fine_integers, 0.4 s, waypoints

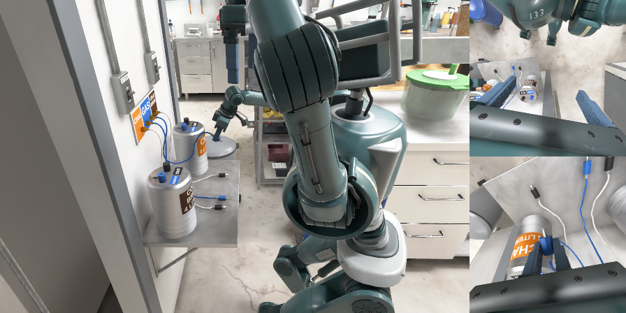R 532 -267 236, 42 2 -91, -21 98 -7, 20. L 259 127 635, 0 0 -100, 0 100 0, 110. Base. Camera 55 682 785, 33 -79 -52, -93 -37 -2
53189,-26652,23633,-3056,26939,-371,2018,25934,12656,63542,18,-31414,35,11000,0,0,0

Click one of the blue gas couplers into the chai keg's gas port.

59650,-27814,30313,-1541,22756,-224,29,25943,12650,63537,20,-31416,37,11000,3,4,0
